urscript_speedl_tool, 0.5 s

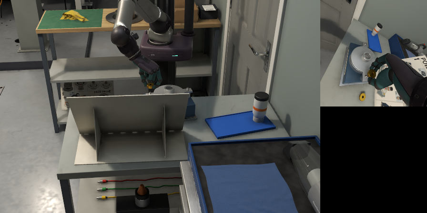R -44 799 1451, 0 100 0, 97 0 -25, 22, tips 15 28 124, 24 65 125, 6 65 125, -10 43 56, -22 42 51. Base. Camera 958, 0 53 85, 100 0 0

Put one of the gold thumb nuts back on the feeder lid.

speedl(in_tool([-0.001, -0.004, 0.037, 0.00, 0.00, 0.00]), a=5)
rq_move(236)
set_thumb([0.002, 0.007, -0.003])
set_index([-0.002, -0.005, -0.002])
set_middle([0.001, -0.003, -0.002])
set_ring([0.000, 0.000, 0.000])
set_little([0.000, 0.000, 0.000])
set_base([0.000, 0.000, 0.000])
